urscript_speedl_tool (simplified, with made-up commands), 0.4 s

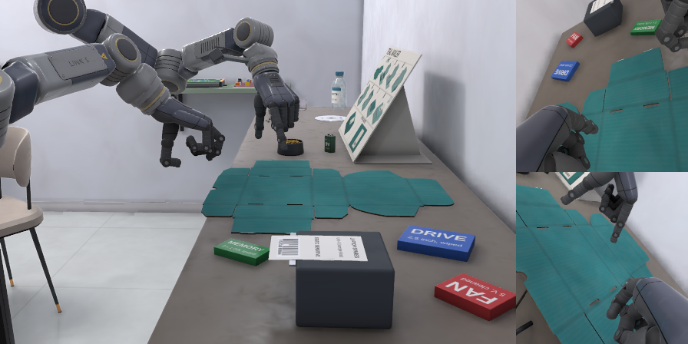R -121 253 991, 8 100 3, 93 -9 36, 30, tips 16 16 107, 16 78 107, 6 43 74, -10 40 66, -22 39 59. L 24 237 1147, -1 100 2, -44 -3 90, 72, tips 15 12 123, 15 -106 124, 6 -43 74, -10 -40 66, -22 -39 60. Base. Camera 342, 0 26 97, 100 1 0

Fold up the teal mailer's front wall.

right: speedl(in_tool([-0.003, 0.008, 0.003, 0.01, 0.00, 0.00]), a=5)
right: rq_move(177)
right: set_thumb([0.000, 0.000, 0.000])
right: set_index([0.000, 0.000, 0.000])
right: set_middle([0.000, 0.000, 0.000])
right: set_ring([0.000, 0.000, 0.000])
right: set_little([0.000, 0.000, 0.000])
left: speedl(in_tool([-0.009, -0.004, 0.004, 0.00, 0.01, 0.00]), a=5)
left: rq_move(65)
left: set_thumb([0.000, 0.000, 0.000])
left: set_index([0.000, 0.000, 0.000])
left: set_middle([0.000, 0.000, 0.000])
left: set_ring([0.000, 0.000, 0.000])
left: set_little([0.000, 0.000, 0.000])
set_base([0.064, 0.155, -0.025])
